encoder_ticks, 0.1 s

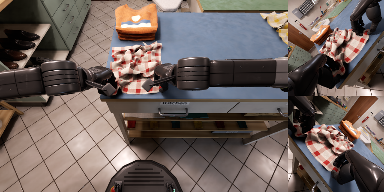R joints 90 39 -92 129 44 -77 77, 430 -63 874, 4 1 -100, 95 30 4, 16, tips 16 35 122, 21 65 125, 4 67 124, -13 65 122, -28 67 109. L joints 84 54 -86 135 45 -73 67, 417 134 874, 4 -1 -100, -95 31 -4, 15, tips 16 -35 122, 21 -63 124, 4 -68 124, -12 -64 122, -28 -66 110. Torso joints 229. Base. Head 0 52. Camera 117 0 1302, 54 0 -84, 0 -100 0
3068,2493,1002,3512,2552,1168,2924,16,16,35,122,21,65,125,4,67,124,-13,65,122,-28,67,109,3004,2666,1069,3583,2562,1213,2813,15,16,-35,122,21,-63,124,4,-68,124,-12,-64,122,-28,-66,110,229,0,0,2048,2047,2636

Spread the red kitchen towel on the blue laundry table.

3067,2492,1003,3507,2551,1170,2921,8,16,40,121,21,61,124,4,64,124,-13,62,122,-28,64,109,3003,2666,1069,3581,2561,1215,2812,9,16,-39,121,21,-60,123,4,-65,124,-12,-62,122,-28,-64,110,229,0,0,2048,2047,2636
